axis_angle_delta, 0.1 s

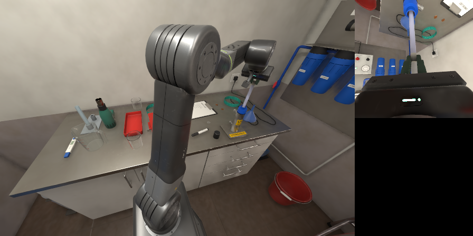R 365 -570 366, 40 -60 -69, 83 55 0, 14. Base. Camera -88 -26 610, 74 -21 -64, -28 -96 0

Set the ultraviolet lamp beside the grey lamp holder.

position: 0.0 0.0 4.1; rotation: -0.64 -0.77 -0.07 0.2; gripper: 1.1
base: 0.0 0.0 0.0
